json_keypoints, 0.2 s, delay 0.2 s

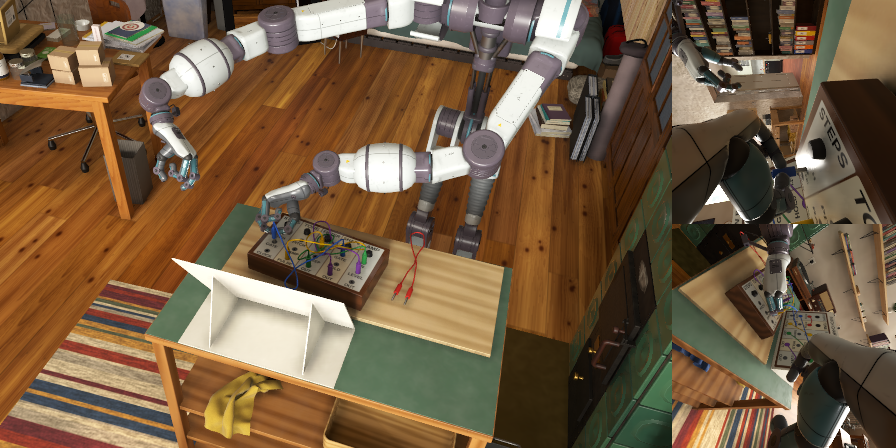R 786 -692 1006, 49 -8 -87, 16 99 0, 35, tips 23 20 140, 23 96 142, 9 54 93. L 766 -387 915, 85 17 -51, -26 96 -11, 0, tips 24 -43 133, 27 -69 136, 9 -56 78. Base. Camera 1870 211 2044, -71 -26 -66, -38 92 4
{"right": {"points": [726.3, -682.7, 1109.5, 781.2, -718.9, 1005.5, 789.9, -664.7, 1005.7], "thumb": [23.3, 20.0, 140.0], "index": [23.0, 96.3, 141.5], "middle": [8.9, 54.2, 93.3]}, "left": {"points": [664.6, -407.6, 975.3, 763.4, -377.4, 913.5, 768.6, -396.6, 915.6], "thumb": [23.8, -42.5, 133.2], "index": [27.3, -68.8, 135.6], "middle": [8.7, -56.1, 78.2]}, "base": [0.0, 0.0, 0.000]}

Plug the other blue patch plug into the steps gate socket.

{"right": {"points": [726.9, -683.2, 1109.5, 781.7, -719.6, 1005.4, 790.5, -665.0, 1005.7], "thumb": [23.3, 19.9, 140.0], "index": [23.0, 96.8, 141.4], "middle": [8.9, 54.2, 93.4]}, "left": {"points": [665.0, -407.7, 969.8, 763.3, -377.6, 907.1, 768.5, -396.8, 909.2], "thumb": [28.3, -63.3, 121.3], "index": [31.2, -50.8, 123.6], "middle": [8.7, -56.1, 78.3]}, "base": [0.0, -0.1, 0.000]}
